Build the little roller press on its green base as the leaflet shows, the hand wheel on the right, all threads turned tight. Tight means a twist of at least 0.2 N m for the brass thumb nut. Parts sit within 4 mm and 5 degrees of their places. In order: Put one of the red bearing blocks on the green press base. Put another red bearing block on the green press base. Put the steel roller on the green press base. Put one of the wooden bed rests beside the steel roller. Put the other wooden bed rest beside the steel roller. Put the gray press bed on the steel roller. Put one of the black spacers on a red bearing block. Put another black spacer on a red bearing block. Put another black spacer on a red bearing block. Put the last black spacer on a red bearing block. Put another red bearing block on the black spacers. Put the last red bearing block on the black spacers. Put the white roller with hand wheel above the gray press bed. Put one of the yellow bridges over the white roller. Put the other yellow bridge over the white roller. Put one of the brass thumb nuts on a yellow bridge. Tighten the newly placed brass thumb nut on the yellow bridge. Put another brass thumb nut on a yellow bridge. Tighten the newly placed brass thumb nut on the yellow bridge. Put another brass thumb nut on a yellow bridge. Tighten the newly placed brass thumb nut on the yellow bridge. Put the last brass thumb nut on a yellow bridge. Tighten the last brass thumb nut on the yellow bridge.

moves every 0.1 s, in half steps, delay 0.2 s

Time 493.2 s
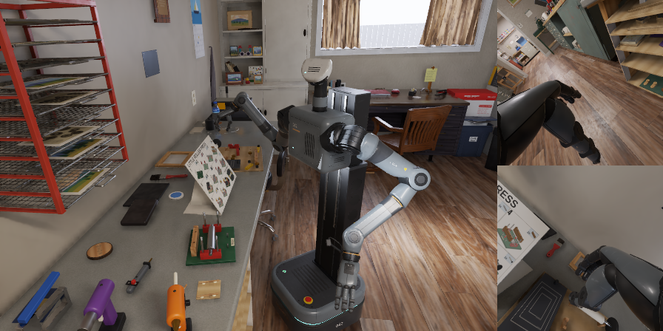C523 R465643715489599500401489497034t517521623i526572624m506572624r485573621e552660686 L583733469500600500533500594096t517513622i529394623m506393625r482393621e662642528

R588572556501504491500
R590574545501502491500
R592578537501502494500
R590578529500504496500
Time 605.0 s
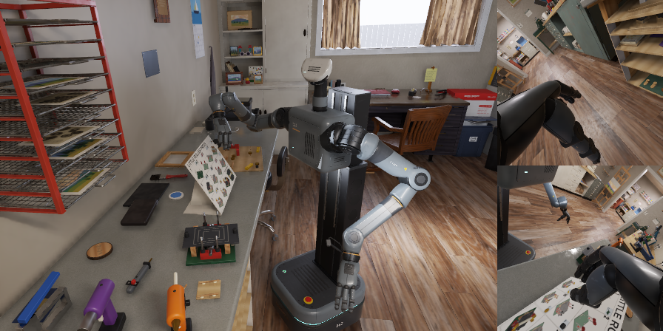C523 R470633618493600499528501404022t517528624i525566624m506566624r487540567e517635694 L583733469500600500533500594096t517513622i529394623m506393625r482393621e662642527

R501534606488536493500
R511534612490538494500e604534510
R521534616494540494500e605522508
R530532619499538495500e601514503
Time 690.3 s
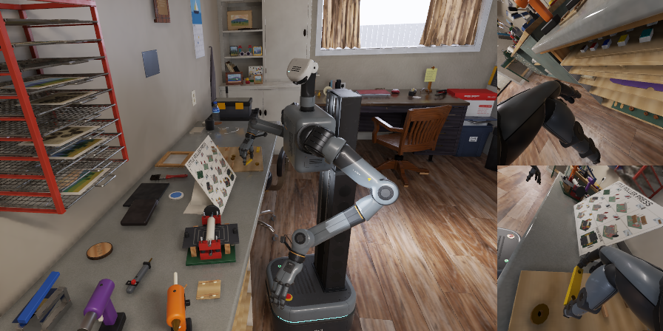C523 R494685700499600499443498418051t517500624i528591626m506544564r487542557e587651691 L528733475500600500563500577096t517513622i529394623m506393625r482393621e623642503

R453392462500510500500
R448392459500510500500
R444396454500510500500
R440400449500510500500
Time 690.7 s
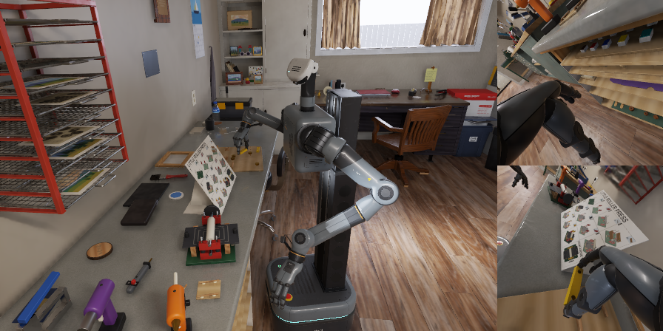C523 R485663692498600499437498422051t517500624i528591626m506545563r486543557e577648699 L528733475500600500563500577096t517513622i529394623m506393625r482393621e623642503

R436406444500510500500
R432412439499510502500
R427422432499510502500
R423430427499510502500
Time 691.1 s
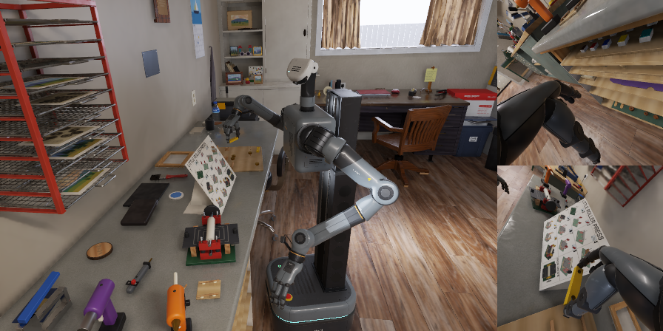C523 R469639679498600500431499428051t517500624i528591626m506545563r486543556e558640708 L528733475500600500563500577096t517513622i529394623m506393625r482393621e623642503

R421440422497510501500
R421452414497510501500
R423462408497508501500
R426470403496508502500
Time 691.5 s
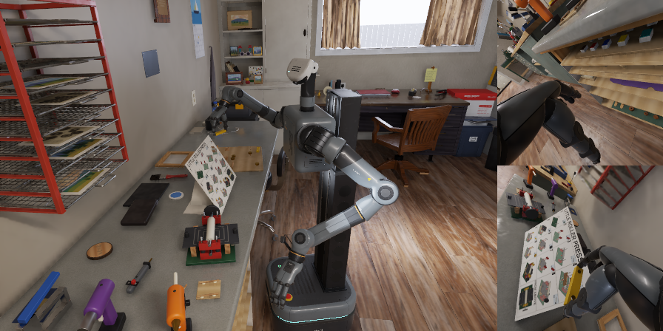C523 R452626662499600500426499433051t517500624i528591626m506545563r486543556e538623713 L528733475500600500563500577096t517513622i529394623m506393625r482393621e623642503

R438482410498508503500
R454492422498506503500
R472498450
R489502479
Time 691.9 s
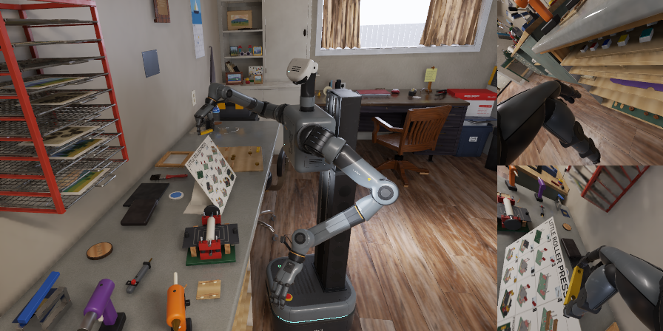C523 R438621643499600499422499438051t517500624i528591626m506545563r486543556e521612709 L528733475500600500563500577096t517513622i529394623m506393625r482393621e623642503

hold
hold
hold
hold
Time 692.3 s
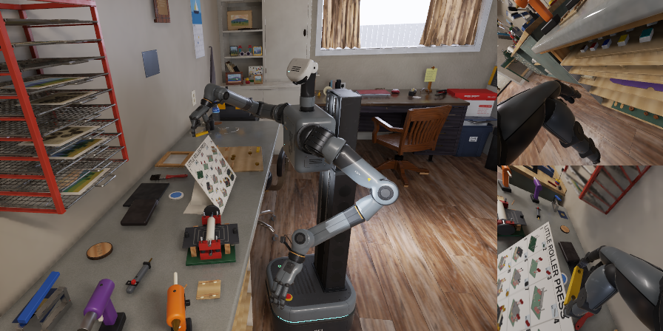C523 R437621641498600499422498438051t517500624i528591626m506545563r486543556e519613708 L528733475500600500563500577096t517513622i529394623m506393625r482393621e623642503

hold
R500502500
hold
hold
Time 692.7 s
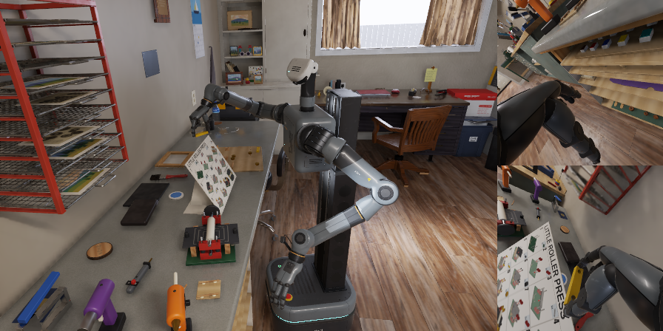C523 R437621641498600498422497438051t517500624i528591626m506545563r486543556e519613708 L528733475500600500563500577096t517513622i529394623m506393625r482393621e623642503

hold
B500500502
B498500511
B496500526
L503500499 B494500542
R502498497 B492500554
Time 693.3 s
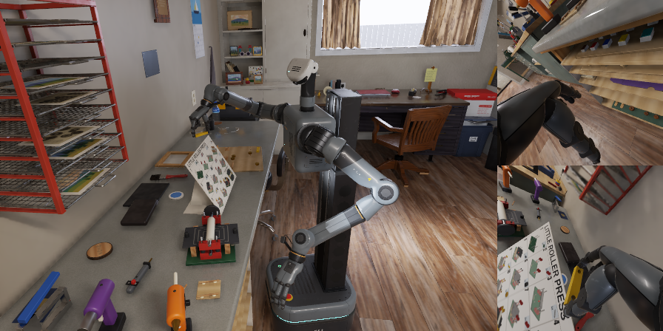C523 R436622638498600498423497436051t517500624i528590626m506545563r486543556e516613706 L531733474500600500562500579096t517513622i529394623m506393625r482393621e626642505

R500498496 B491499562
L503500499 B490499568
B489499571
B489499571
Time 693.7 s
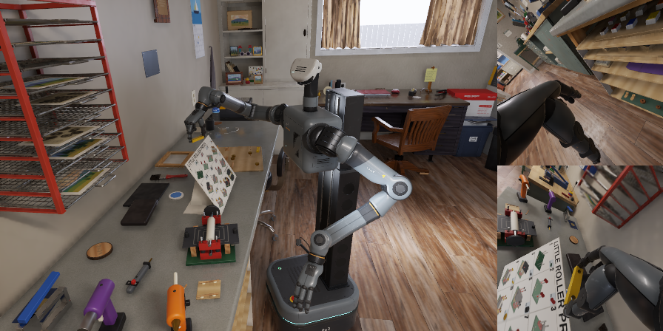C523 R434621614498600498435497424051t517500624i528591626m506545563r486543556e499613693 L555733469500600500548500588096t517513622i529394623m506393625r482393621e645642516

B490499568
R501500498 B491499561
B492500551
R499500502 B494500538
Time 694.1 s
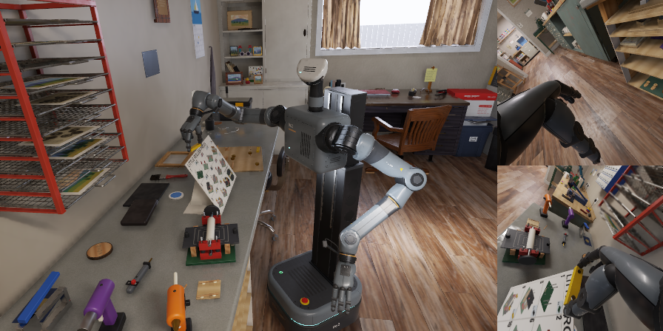C523 R437621583499600498452497412051t517500624i528591626m506545563r486543556e484613676 L586733468500600500528500596096t517513622i529394623m506393625r482393621e664641532

L497498501 B496500525
R498500503 B498500511
R498500503 L496500500
hold
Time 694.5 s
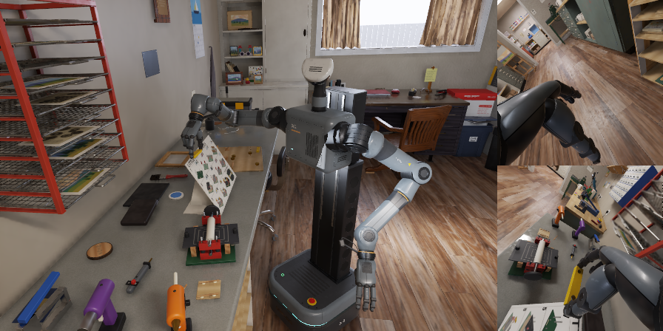C523 R441621569499600498462497408051t517500624i528591626m506545563r486543556e479613668 L601733470500600500518500598096t517513622i529394623m506393625r482393621e670642540

L500500500
hold
hold
R508512475500508500500 L500500500
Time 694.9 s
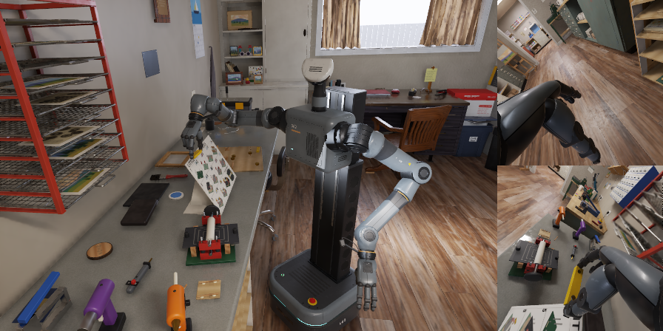C523 R440621570499600498462497408051t517500624i528591626m506545563r486543556e479613668 L601733470500600500518500598096t517513622i529394623m506393625r482393621e670642540

R513528447500516500500
R519538423500528500500
R525544410500538500500
R528550400499542502500
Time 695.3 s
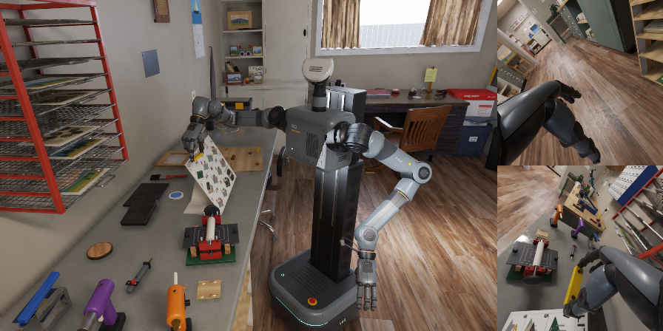C523 R443627560499600498450498413051t517500624i528591626m506545563r486543556e476615662 L601733470500600499518500598096t517513622i529394623m506393625r482393621e670642540

R530552397499546502500
R530554394497548501500
R528554393497548501500
R530554394499548502500
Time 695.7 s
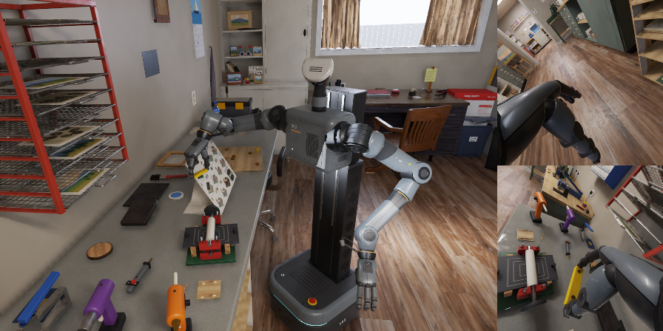C523 R448638537499600498424498435051t517500624i528591626m506545563r486543556e470622640 L601733470500600499518501598096t517513622i529394623m506393625r482393621e670642540

R530554394499548502500
R530556394499548502500
R529558396499548502500
R528562400499546502500e551504374
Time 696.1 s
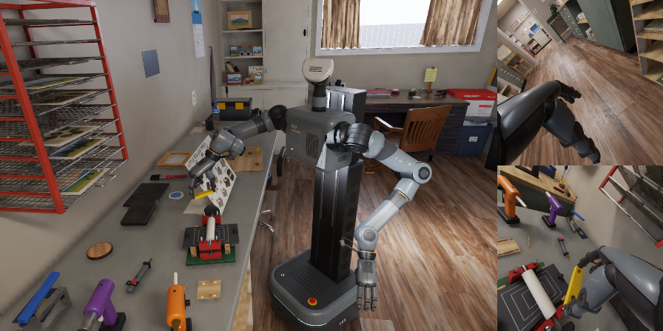C523 R453649517498600498407498462051t517500624i528591626m506545563r486543556e472628611 L601733470500600499518500598096t517513622i529394623m506393625r482393621e670642540

R526564408499544502500e559498384
R519564427499536502500
R513560452499526502500
R506538478497514501500
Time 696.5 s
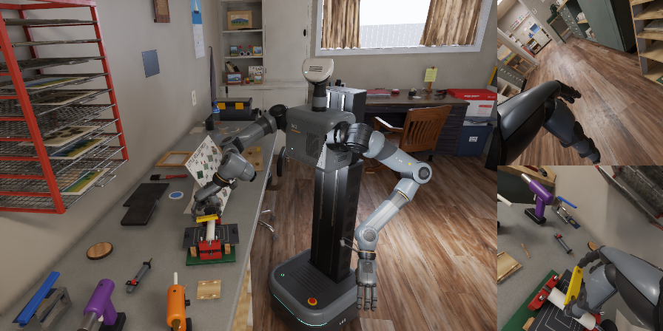C523 R459664494497600500400497498051t517500624i528591626m506545563r486543556e484628586 L601733469500600500518500598096t517513622i529394623m506393625r482393621e670642540

hold
R499502502
hold
hold
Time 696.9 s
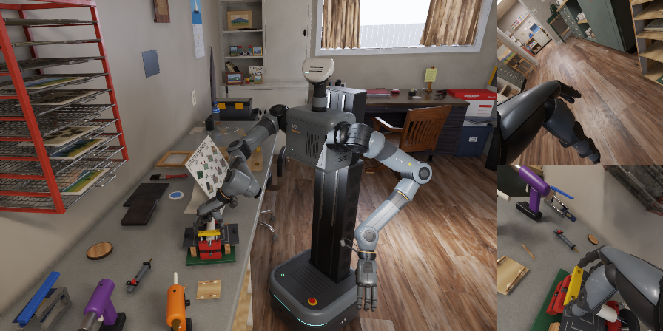C523 R460669491497600499400497504051t517500624i528590626m506545563r486543556e488629582 L601733470500600500518500598096t517513622i529394623m506393625r482393621e670642540

R498502503502502501500t503515501i498485500
R493502507503504499500
R494504506502504497500
R498506503
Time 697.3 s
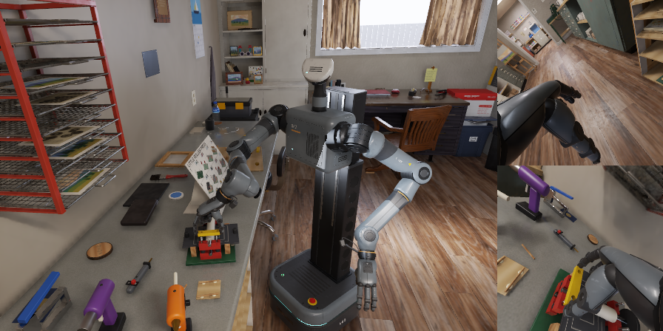C523 R459669492497600500400497505051t517500624i528590626m506545563r486543556e488629582 L601733470500600500518500598096t517513622i529394623m506393625r482393621e670642540

R500510500
R500510500
R500508500
R499506502
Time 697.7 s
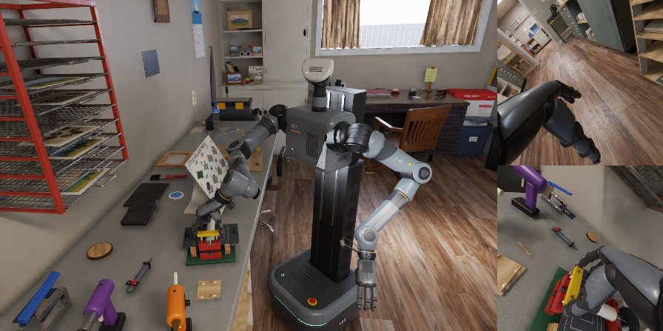C523 R459671492498600500400498506051t518500624i528590626m506545563r486543556e488630582 L601733470500600500518500598096t517513622i529394623m506393625r482393621e670642540

R499506502
R500504500
R502506501
R502508501
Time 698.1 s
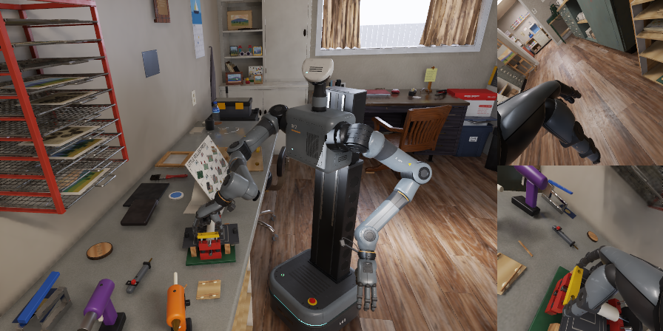C523 R459673493498600500400498506051t518500624i528590626m506545563r486543556e488630582 L601733470500600500518500598096t517513622i529394623m506393625r482393621e670642540

R500510500
R500510500
R500510500
R500512500t501515501
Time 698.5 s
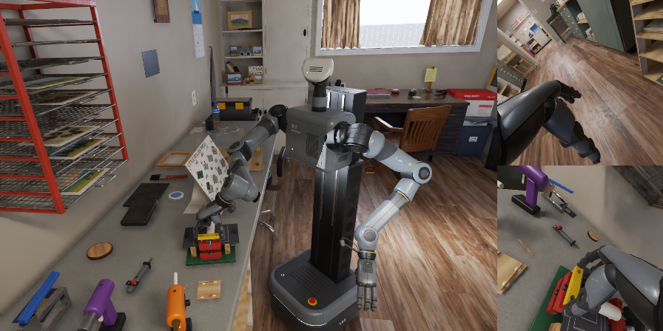C523 R459675493498600500400498506051t518500624i528590626m506545563r486543556e489631582 L601733470500600500518500598096t517513622i529394623m506393625r482393621e670642540

R502512501
R502510501
R500508500
R500510500
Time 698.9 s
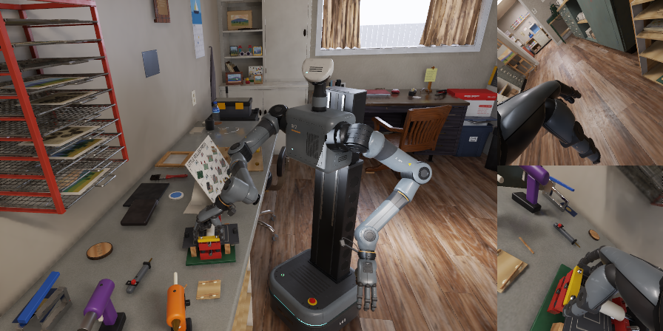C523 R459678493498600500400498506051t517500624i528590626m506545563r486543556e489632582 L601733470500600500518500598096t517513622i529394623m506393625r482393621e670642540

R500508500
hold
hold
R499504502500502500500t500508500i499492500
